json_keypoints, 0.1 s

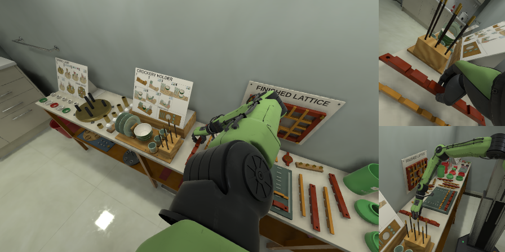R 251 -569 72, 0 -1 -100, 100 1 0, 19, tips 15 30 124, 23 64 125, 6 63 125, -10 37 62. Base. Head -65 48. Camera 86 -72 797, 28 -61 -74, -91 -42 0
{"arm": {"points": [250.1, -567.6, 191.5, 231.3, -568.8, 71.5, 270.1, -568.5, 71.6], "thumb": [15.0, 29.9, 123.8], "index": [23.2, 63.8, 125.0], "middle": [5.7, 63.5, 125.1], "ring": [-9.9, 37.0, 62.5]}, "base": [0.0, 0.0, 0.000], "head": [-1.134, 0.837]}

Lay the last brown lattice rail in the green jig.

{"arm": {"points": [251.0, -567.7, 191.2, 239.2, -568.9, 71.2, 263.5, -568.7, 71.3], "thumb": [16.3, 48.9, 117.8], "index": [22.0, 53.9, 122.1], "middle": [5.4, 53.8, 121.2], "ring": [-9.9, 37.0, 62.6]}, "base": [-17.5, 0.0, 0.000], "head": [-1.131, 0.838]}
